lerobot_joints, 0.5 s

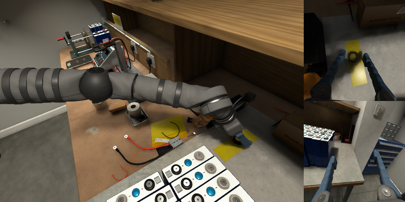R joints -44 19 66 122 -87 48 -89, 306 -609 1008, 99 -5 -14, 1 -92 39, 124. L joints 74 2 -84 32 -134 58 14, 824 63 844, 54 -8 -84, -15 -99 0, 60. Camera 471 -176 1359, 13 73 -67, 95 -30 -13
{"right_j1.pos": -44.3, "right_j2.pos": 18.7, "right_j3.pos": 66.0, "right_j4.pos": 121.7, "right_j5.pos": -87.2, "right_j6.pos": 48.5, "right_j7.pos": -88.8, "right_grip.pos": 100, "left_j1.pos": 74.4, "left_j2.pos": 1.9, "left_j3.pos": -84.4, "left_j4.pos": 32.2, "left_j5.pos": -133.8, "left_j6.pos": 58.0, "left_j7.pos": 13.7, "left_grip.pos": 48}

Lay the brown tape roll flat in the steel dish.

{"right_j1.pos": -44.3, "right_j2.pos": 18.7, "right_j3.pos": 66.0, "right_j4.pos": 121.7, "right_j5.pos": -87.2, "right_j6.pos": 48.5, "right_j7.pos": -88.9, "right_grip.pos": 100, "left_j1.pos": 73.5, "left_j2.pos": -1.3, "left_j3.pos": -83.1, "left_j4.pos": 25.2, "left_j5.pos": -131.9, "left_j6.pos": 55.2, "left_j7.pos": 10.4, "left_grip.pos": 23}
